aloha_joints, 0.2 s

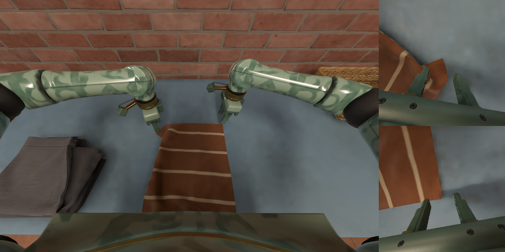R joints 87 36 -87 97 112 -98 0, 508 -144 61, -1 10 -99, 100 1 -1, 46. L joints 94 36 -96 107 113 -99 33, 463 140 67, -1 0 -100, 94 35 -1, 49. Torso joints 274. Base. Head 0 56. Camera 164 0 497, 56 0 -83, 0 -100 0
[1.635, 0.630, -1.680, 1.875, 1.967, -1.722, 0.569, 0.44, 1.514, 0.632, -1.518, 1.696, 1.954, -1.709, 0.005, 0.42, 0.274, 0.000, 0.000, 0.000, 0.001, 0.978]

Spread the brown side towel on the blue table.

[1.630, 0.616, -1.700, 1.853, 1.946, -1.691, 0.709, 0.42, 1.498, 0.625, -1.522, 1.698, 1.931, -1.695, 0.007, 0.42, 0.274, 0.000, 0.000, 0.000, 0.002, 0.977]
